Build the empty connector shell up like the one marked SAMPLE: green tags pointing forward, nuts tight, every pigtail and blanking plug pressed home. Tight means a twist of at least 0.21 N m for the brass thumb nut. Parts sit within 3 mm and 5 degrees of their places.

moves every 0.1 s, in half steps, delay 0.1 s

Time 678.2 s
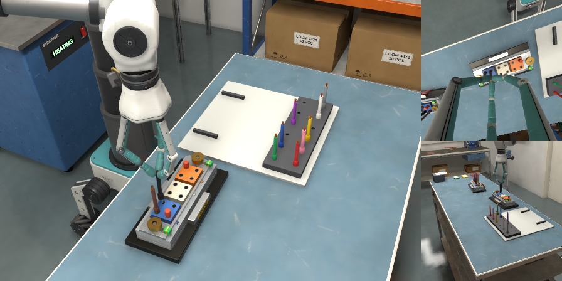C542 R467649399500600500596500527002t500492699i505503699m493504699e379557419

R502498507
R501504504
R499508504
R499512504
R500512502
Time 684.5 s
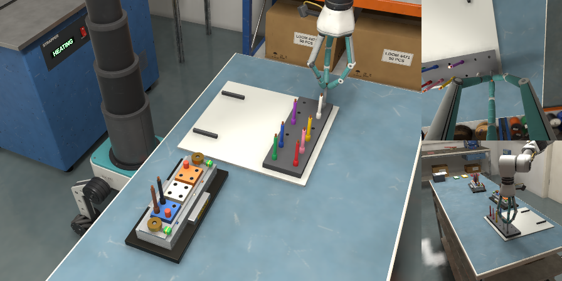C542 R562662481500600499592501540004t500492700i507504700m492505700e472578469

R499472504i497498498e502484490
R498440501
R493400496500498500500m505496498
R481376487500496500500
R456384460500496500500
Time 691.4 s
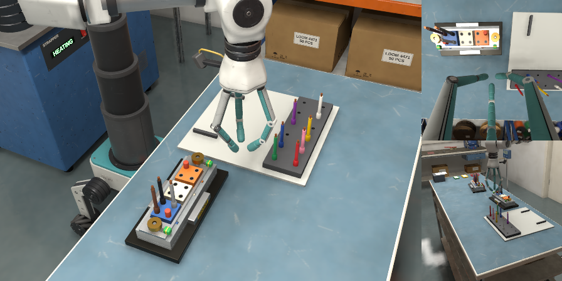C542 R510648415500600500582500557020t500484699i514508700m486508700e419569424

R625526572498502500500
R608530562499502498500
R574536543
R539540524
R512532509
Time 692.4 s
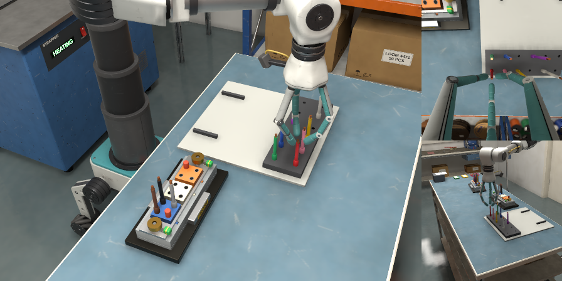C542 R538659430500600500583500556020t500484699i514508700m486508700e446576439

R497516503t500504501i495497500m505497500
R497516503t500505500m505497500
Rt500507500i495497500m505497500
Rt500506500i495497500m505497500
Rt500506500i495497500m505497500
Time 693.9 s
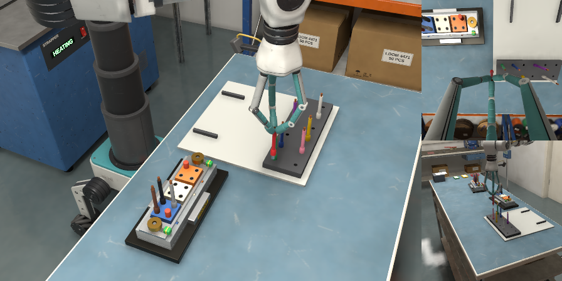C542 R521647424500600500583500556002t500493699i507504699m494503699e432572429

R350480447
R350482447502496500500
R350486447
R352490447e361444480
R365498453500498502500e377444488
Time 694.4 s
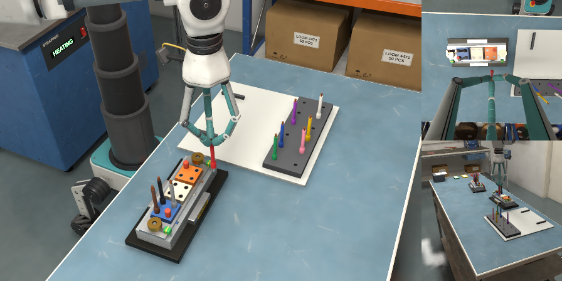C542 R489643412501600500582500558002t500493699i507504699m494503699e400565420

R384506459
R422520475
R458530488
R484528498
R496518501
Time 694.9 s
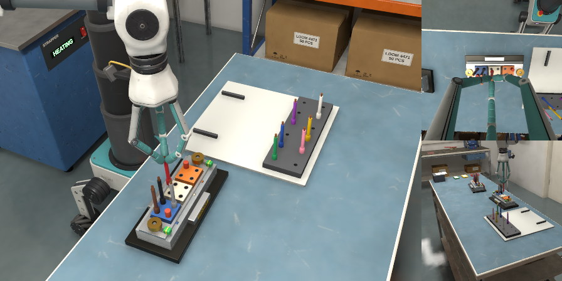C542 R470647405500600500581500558002t500493699i507504699m494503699e381557419

hold
hold
hold
hold
R498500501
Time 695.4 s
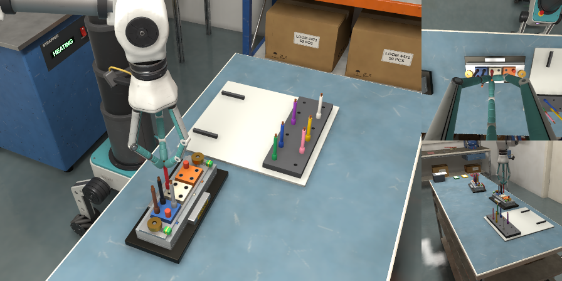C542 R470649404500600500581500558002t500493699i507504699m494503699e381557419

R498504501
R497510503
R497512503
R499512504
hold
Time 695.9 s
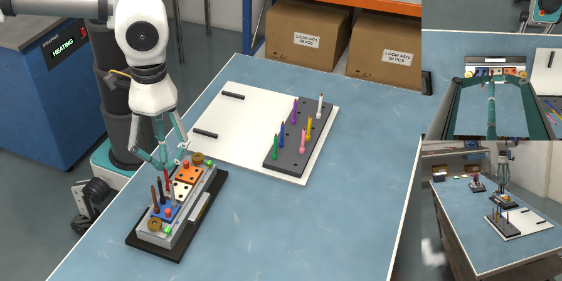C542 R469650404500600500581500558002t500493699i507504699m494503699e381558419

hold
hold
R501512502t500504499i494497498m506498499
R503520503t500506498i492496497m508497498
R501526502i492495497
R499528504m508497497
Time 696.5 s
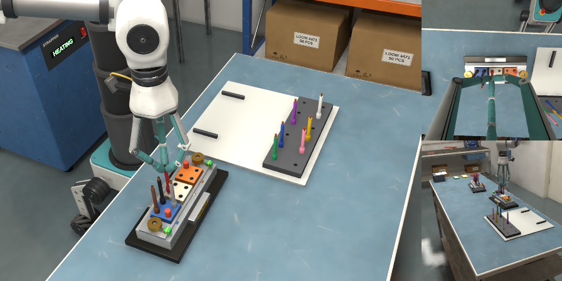C542 R470652404500600499581500558001t500493699i507504699m494503699e381559419

R495526505
R495522505
R497504505m507495497
R497492503
R497490503
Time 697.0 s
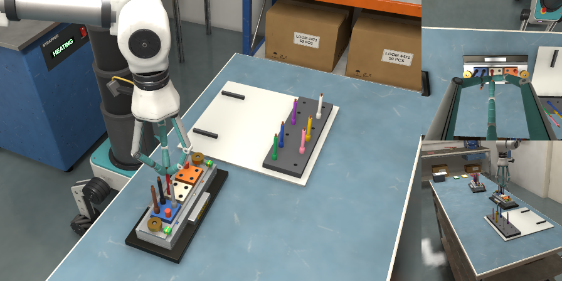C542 R470653404500600499581500558001t500494699i507504699m494503699e382560419

R497492503
hold
Rt500506498i492496497m508497497
hold
Rt500505499i494497498m506497498
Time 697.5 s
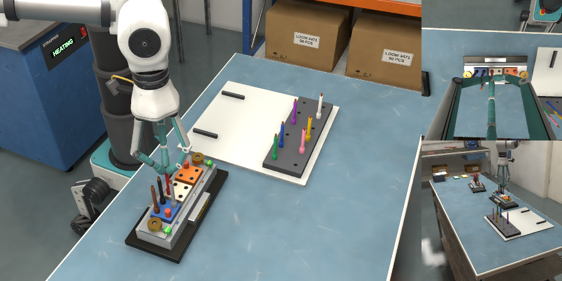C542 R470653404500600500581500558001t500494699i507504699m494503699e381559419

R499494504t500501499i498499499m502499499
R499488504t500499500i501500500m499500500
R499470504t500498500i501500500m499500500
R504450507t500498500i501501500m499500500
R532450522t500497500i502501500m498501500
R564464540t500493500i506504500m493504500
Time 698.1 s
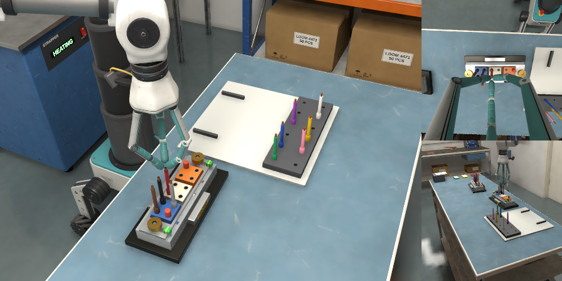C542 R470648405500600500581500558005t500491699i508505699m493504699e381558419

R600484562
R622498575500502500500t500496500m496503500
R634504584e624550516
R637510587e632546524
R640510586e635540531
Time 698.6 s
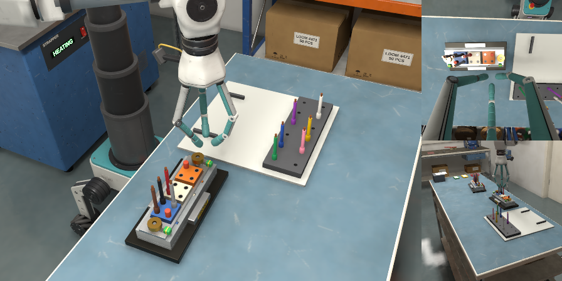C542 R493646418500600500582500558019t500484699i514508699m486508699e399566420

R639512588500502500500
R638512585
R637514587
R638516585499502498500
R636518585
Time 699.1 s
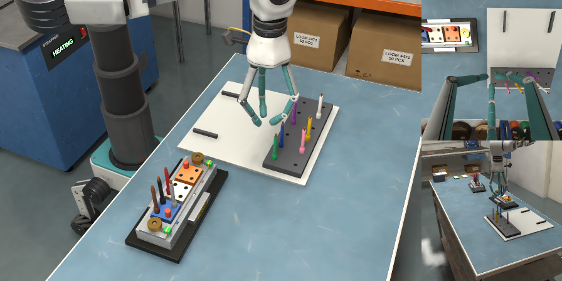C542 R523649435499600501582500557019t500484699i514508699m486508699e429573429

R626524580
R610528570
R574536549
R540540528
R512532509
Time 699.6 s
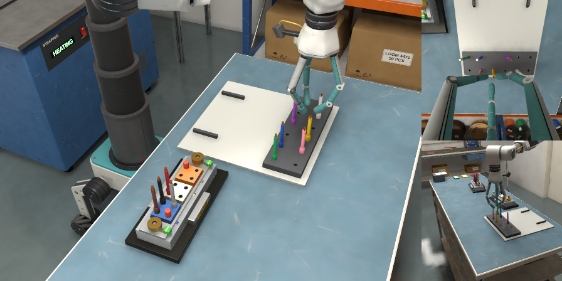C542 R547656450499600500583500556019t500484699i514508699m486508699e454576446

R501518502
hold
hold
R499498504
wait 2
R497506503500502500500t500504500i496498500m504498500
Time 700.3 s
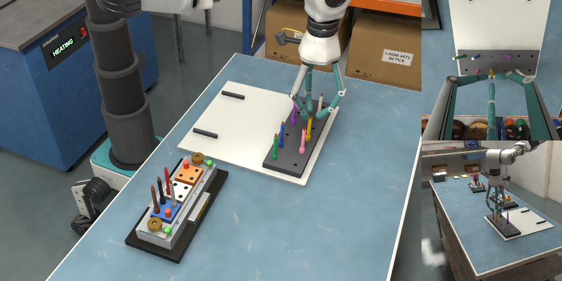C542 R548659450500600500583500556019t500484699i514508699m486508699e456578448

R497514505
R497514505t500504500i496498500m504498500
Rt500504500i496497500m504498500
R500500502t500504500i496497500m504498500
Rt500504500i496497500m504498500
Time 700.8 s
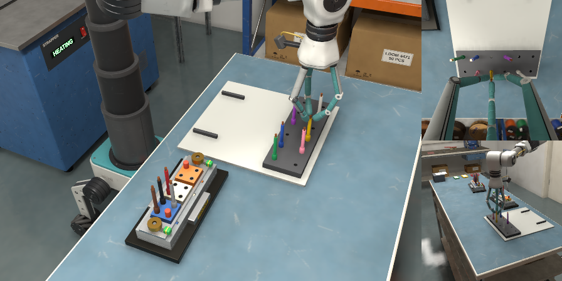C542 R547662450500600500583500555008t500489699i509505699m491505699e456579449

Rt500504500i496498500m504497500
R500492502t500501499i498499499m501499499e504490499
R499474504t500502499i496498498m504497498
R498446501
R488412497
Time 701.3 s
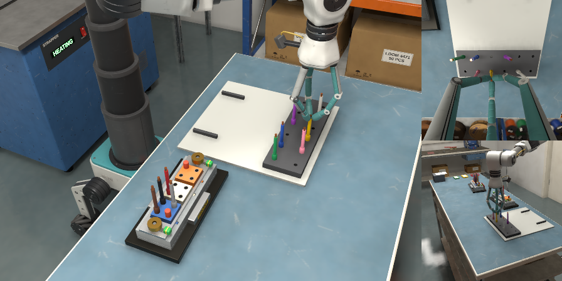C542 R548661450500600500583500555003t500492699i506503699m493504699e456578448

R474390488i497498499m503498499
R445390466
R416406447
R391432430500498502500e402472420
R379450421
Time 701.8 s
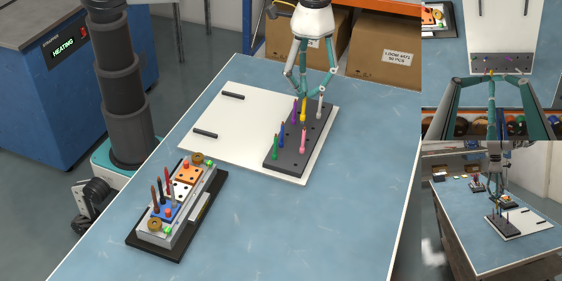C542 R540641445501600500583500555003t500492699i506503699m493504699e447572438

R374466418
R374474418501498502500
R374482420
R374484420
R372490419500498500500
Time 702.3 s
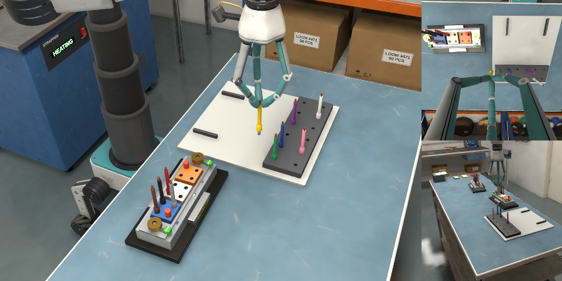C542 R514633428500600500582500557003t500492699i506503699m493504699e422567424

R374494418500498500500
R374506418
R377520421500498502500
R393546433
R414566446
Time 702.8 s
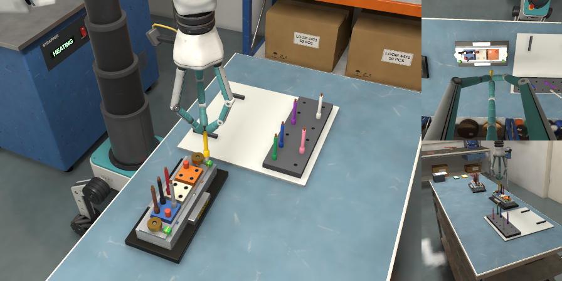C542 R487634409500600500582500558003t500492699i506503699m493504699e395561418

R446572468e460496503
R473562485
R492542498500498500500
hold
R499506504
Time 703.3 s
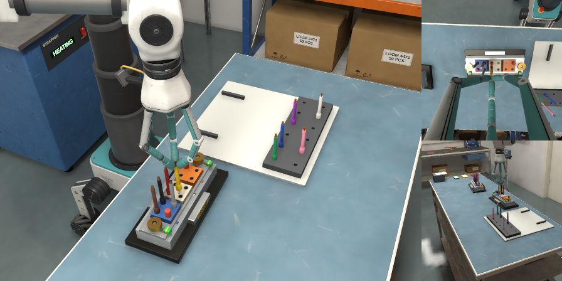C542 R475648402500600500581500558002t500492699i506503699m493504699e386560419

hold
R499498504
hold
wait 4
R501502502
R501506502
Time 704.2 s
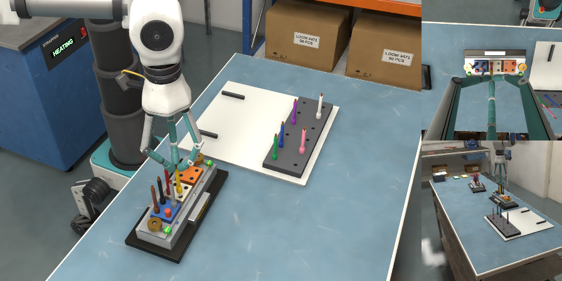C542 R475649402500600500581500559002t500492699i506503699m493504699e386560419

R499512504
R499512504
hold
hold
hold
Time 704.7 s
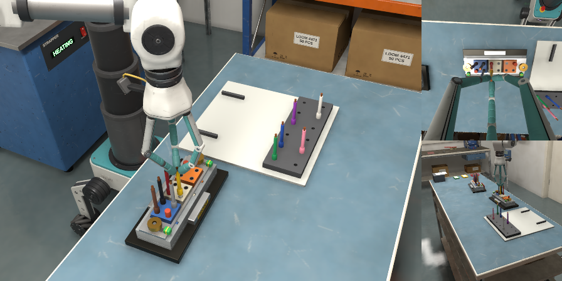C542 R476651402500600500581500559002t500492699i506503699m493504699e387561419

R498510501t500504498i496497498m505496497
R497518503t500506498i494496498m507495497
R497526503i494496497
R499526504
R497524503
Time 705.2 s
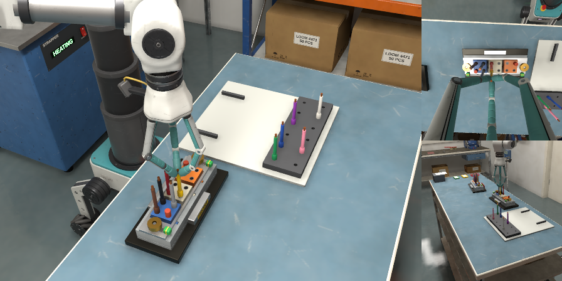C542 R476652402501600499581500559001t500492699i505503698m494504699e387562419

Rm507494497
R497500503
R495490503
R497488503
hold
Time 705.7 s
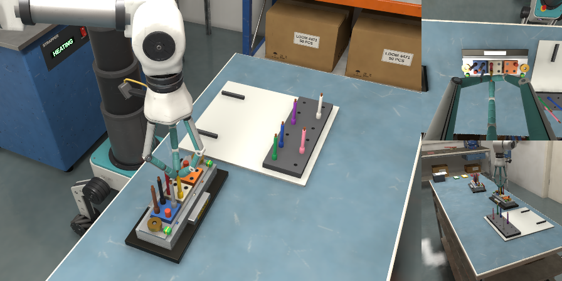C542 R476653402500600500581500559001t500492699i506503698m494504699e387562419

hold
hold
R499490504t500505498i495498499m505496498
R499486504t500502499i498499499m502499499
R499466504t500499500i501500500m499500500
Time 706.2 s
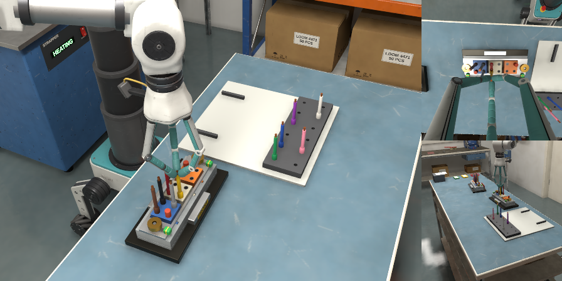C542 R476653402500600500581500559002t500492699i506503699m493504699e387562419

R502448507t500498500i501500500m499500500
R523448522t500498500i502501500m498501500
R549462543500502500500t500493500i507505500m494504500
R582484568i507505500m494504500
R603500583i505504501
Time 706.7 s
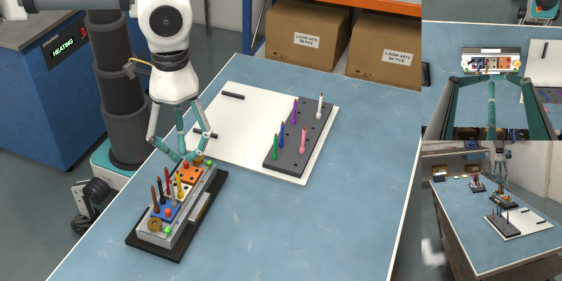C542 R481644406500600500581500558013t500486699i511506699m489507699e389561419

R617512595500502500500t500498501
R620516599e616544524
R620518599500502500500m499500500
R620518599500502500500
R620518599
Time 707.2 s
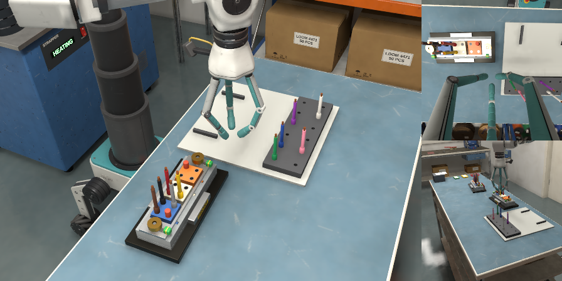C542 R505647425500600500582500557020t500483700i514508700m486508699e411570423

R620518597498502500500
R608524590498502500500
R592532578
R561540552
R530544528
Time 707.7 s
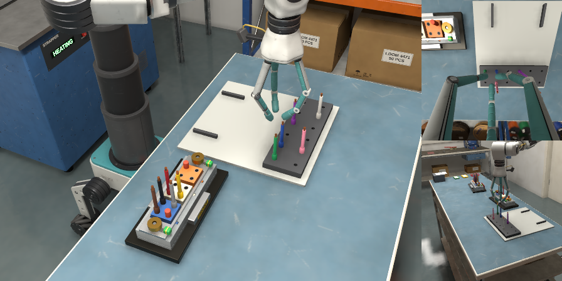C542 R530654445499600500583501556020t500483700i514508700m486508699e439578436

R508536510
R499520504
hold
hold
hold
R500508502500502498500t500504500i497498500m502499501
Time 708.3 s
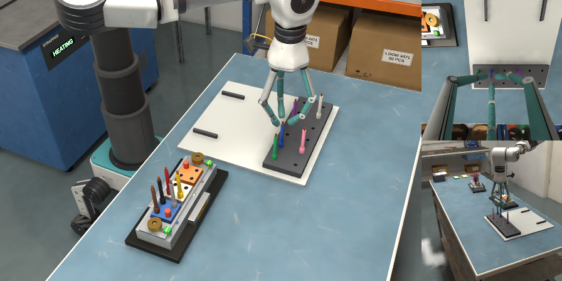C542 R531659446500600500583500556020t500483700i514508700m486508699e440580438

R500518502t500506500i495497500m503498501
Rt500506500m504498500
R499508504t500506500i495497500m505497500
Rt500506500i495497500m505497500
Rt500506500i495497500m505497500
